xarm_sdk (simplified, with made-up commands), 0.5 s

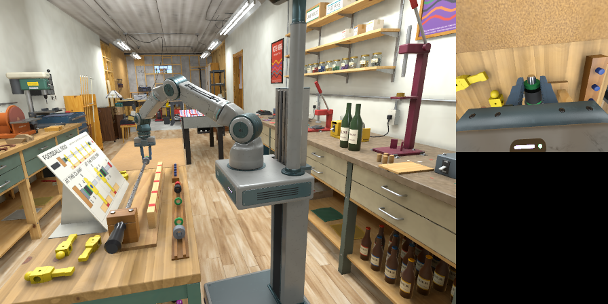R 484 -493 72, 0 1 -100, -100 8 0, 29. Base. Camera 408 988 457, -25 -93 -25, -96 27 -3
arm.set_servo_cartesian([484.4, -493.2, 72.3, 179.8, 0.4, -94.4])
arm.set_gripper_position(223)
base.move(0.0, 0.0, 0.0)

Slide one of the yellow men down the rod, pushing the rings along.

arm.set_servo_cartesian([484.5, -493.4, 74.0, 179.8, 0.4, -93.9])
arm.set_gripper_position(324)
